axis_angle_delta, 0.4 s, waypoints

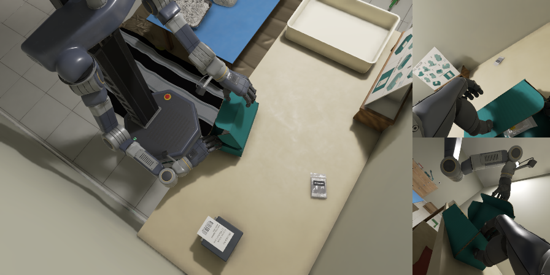R 526 -102 57, 37 72 -59, 1 63 78, 24, tips 15 27 124, 22 61 124, 4 70 126, -13 69 122, -28 69 110. L 550 41 229, 10 2 -99, -97 -22 -10, 61, tips 15 -8 124, 21 -84 125, 4 -85 125, -13 -85 121, -27 -87 109. Base. Camera 796 -418 1194, -26 26 -93, 83 56 -7

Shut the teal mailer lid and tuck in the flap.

right position: 0.1 0.0 -0.6; rotation: -0.80 0.58 -0.15 0.8; gripper: 2.1; thumb: 0.0 0.0 0.0; index: 0.0 0.2 0.1; middle: 0.0 -0.6 -0.1; ring: 0.0 -0.3 0.0; little: 0.0 0.0 0.0
left position: -0.6 -0.2 -3.1; rotation: -0.19 0.98 -0.08 2.2; gripper: 6.1; thumb: 0.0 0.0 0.0; index: 0.0 0.0 0.0; middle: 0.0 0.0 0.0; ring: 0.0 0.0 0.0; little: 0.0 0.0 0.0
base: 0.0 0.0 0.0
